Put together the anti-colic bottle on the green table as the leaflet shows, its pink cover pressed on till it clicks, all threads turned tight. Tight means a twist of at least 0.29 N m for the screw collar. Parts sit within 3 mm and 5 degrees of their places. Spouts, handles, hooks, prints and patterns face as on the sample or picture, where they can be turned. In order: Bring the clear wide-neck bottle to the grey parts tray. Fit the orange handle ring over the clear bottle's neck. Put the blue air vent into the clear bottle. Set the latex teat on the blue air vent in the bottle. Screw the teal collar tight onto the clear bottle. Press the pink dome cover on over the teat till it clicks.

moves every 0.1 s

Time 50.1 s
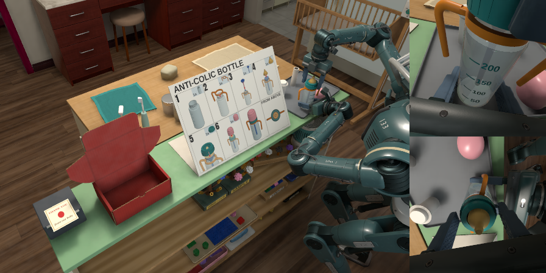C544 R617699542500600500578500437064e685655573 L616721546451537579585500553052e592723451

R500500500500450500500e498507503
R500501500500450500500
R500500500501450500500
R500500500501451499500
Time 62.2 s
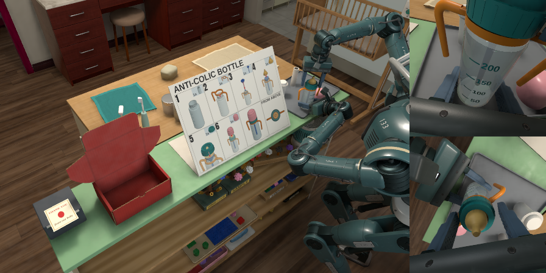C544 R617699542500600500401500512063e689640564 L616721546451537579585500553052e592723451

R501500500500492500500
R501500500500478500500
R500500500500469500500
R500500500500467500500
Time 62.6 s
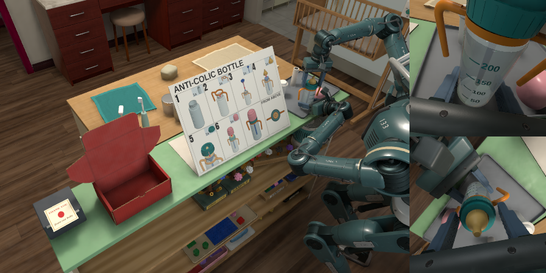C544 R617699542500600500401500483063e689642566 L616721546451537579585500553052e592723451

R500499500500474500500
R500499500500488500500
hold
hold
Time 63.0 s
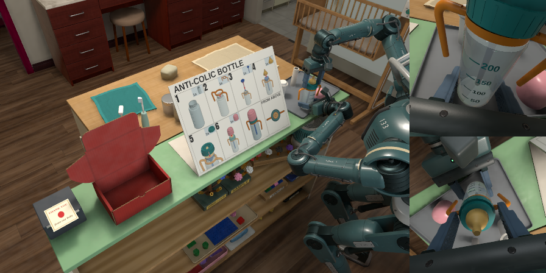C544 R617699542500600500408500460063e689644567 L616721546451537579585500553052e592723451

R500501500500500500487
hold
R500500500
hold
hold
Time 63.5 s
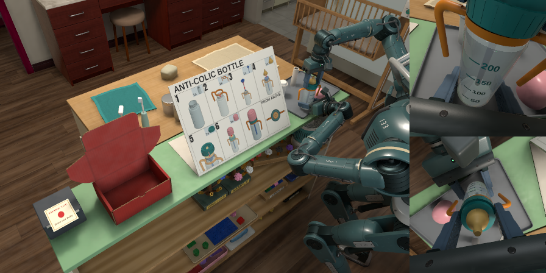C544 R617699542500600500408500460054e689644568 L616721546451537579585500553052e592723451

R499500500500500500496
R499500500500508500500
R500500500500522500500e502493495
R500500499500533500500
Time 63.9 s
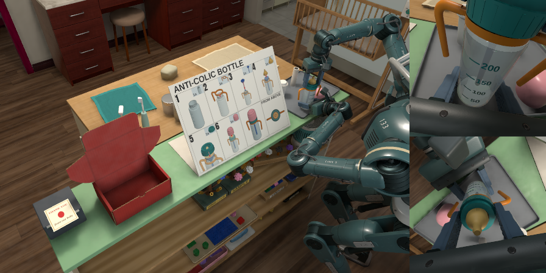C544 R618699542501600501402501479054e689642567 L616721546452537580586500551052e592723450

R499501499499537501505
R499501499499529501500
R499501500499517501500
hold
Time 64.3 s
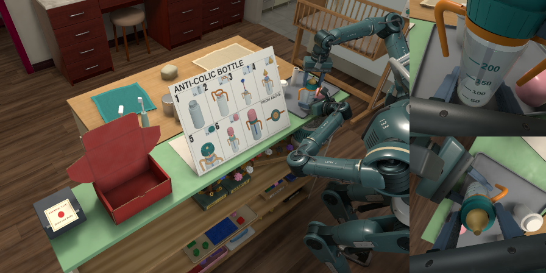C544 R618699542501600500400501508054e689640565 L617721546454537580586499550052e591723450

hold
R499500500500503501513
hold
R499500500500503500500
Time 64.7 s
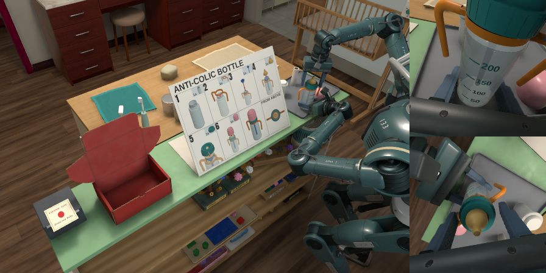C544 R617699542500600500401500510067e689640565 L616721546451537579585500553052e592723451

hold
R500499500
R501493500
R501485500
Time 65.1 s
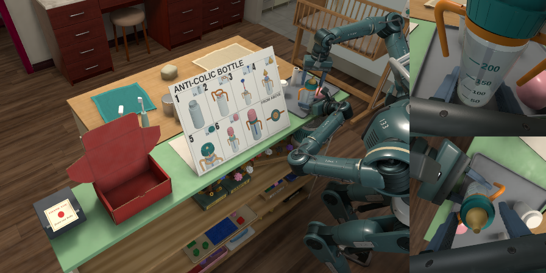C544 R617697542500600500401500512067e689640565 L616721546451537579585500553052e592723451

R502483504500499500500
R506486511500498500500
R514492523500496500500
R522500533500493500504e526509513
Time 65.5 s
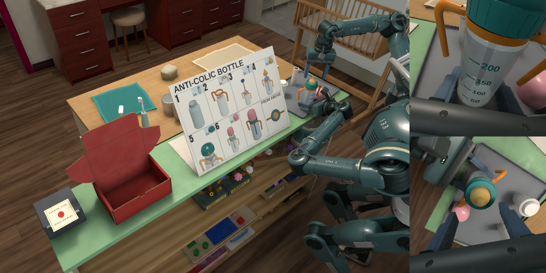C544 R622692549500600500400500507067e694640566 L616721546451537579585500553052e592723451

R528514534500490500500
R530526527500489500500
R527535515500489500500
R522537504500490500500e519528516
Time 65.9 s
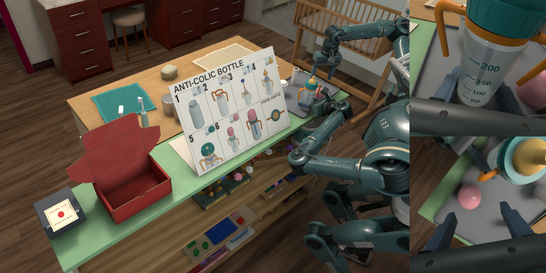C544 R634704559500600500400500490071e707649574 L616721546451537579585500553052e592723451

R515530499501493499500e511523512
R508519497e505511505
R503509497500499500500
hold
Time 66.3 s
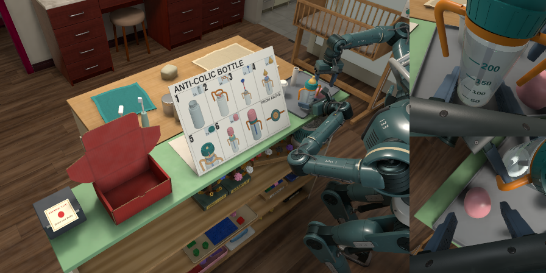C544 R637711558500600500401500486071e711655577 L616721546451537579585500553052e592723451

hold
hold
R500508502
R501517503
R501524502
